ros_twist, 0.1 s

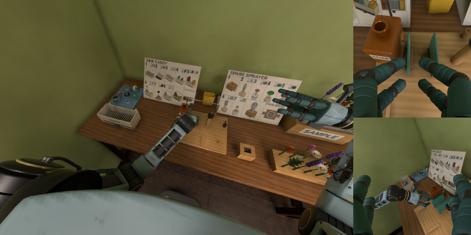R 478 -250 420, 31 95 -7, 86 -31 -41, 112, tips 19 -66 131, 19 66 131, -19 66 131, -19 -66 131. L 553 47 116, 68 -1 -73, -2 -100 -1, 17, tips 19 17 131, 19 -17 131, -19 -17 131, -19 17 131. Base. Camera 125 17 696, 58 15 -80, 25 -97 0

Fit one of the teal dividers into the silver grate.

right_twist: {linear: {x: 0.000, y: 0.000, z: 0.000}, angular: {x: 0.00, y: 0.00, z: 0.00}}
right_gripper: {position: 0.112}
right_thumb: {thumb_x: 0.000, thumb_y: 0.000, thumb_z: 0.000}
right_index: {index_x: 0.000, index_y: 0.000, index_z: 0.000}
right_middle: {middle_x: 0.000, middle_y: 0.000, middle_z: 0.000}
right_ring: {ring_x: 0.000, ring_y: 0.000, ring_z: 0.000}
left_twist: {linear: {x: 0.007, y: -0.095, z: -0.010}, angular: {x: 0.00, y: -0.05, z: 0.04}}
left_gripper: {position: 0.017}
left_thumb: {thumb_x: 0.000, thumb_y: 0.000, thumb_z: 0.000}
left_index: {index_x: 0.000, index_y: 0.000, index_z: 0.000}
left_middle: {middle_x: 0.000, middle_y: 0.000, middle_z: 0.000}
left_ring: {ring_x: 0.000, ring_y: 0.000, ring_z: 0.000}
cmd_vel: {linear: {x: 0.000, y: 0.000}, angular: {z: 0.00}}
